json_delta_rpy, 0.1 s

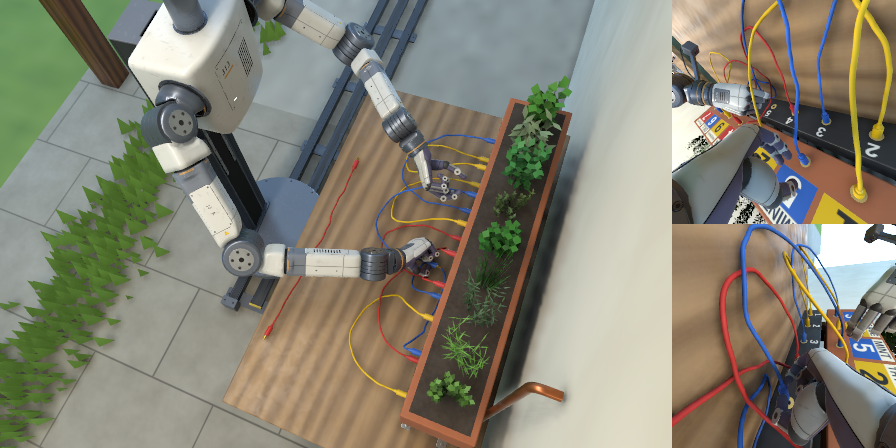R 696 -206 32, 73 -5 -69, 7 100 0, 3, tips 18 33 106, 18 58 108, 7 45 62, -10 43 56, -22 42 50. L 707 -18 168, 99 4 -16, 6 83 55, 27, tips 15 -26 124, 24 -68 125, 6 -68 125, -10 -40 66, -21 -39 59. Base. Camera 746 -736 1422, -23 37 -90, 94 32 -10

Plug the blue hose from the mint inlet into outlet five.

{"right": {"position": {"x": 0.7, "y": 1.3, "z": 0.2}, "grip": 0.00}}
